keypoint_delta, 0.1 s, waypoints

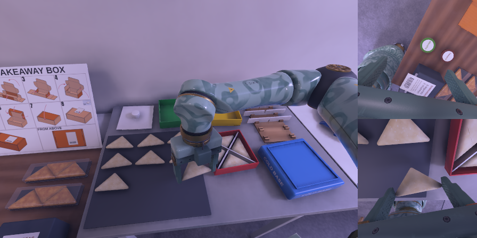R 46 404 198, 6 98 -20, 94 1 33, 87. L -463 315 -68, 1 100 -1, -35 1 94, 110. Base. Head -21 46. Camera 470, 0 71 70, 100 0 0

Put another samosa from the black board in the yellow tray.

R516497552563500470485499563 L500500500 B500500500 E501500
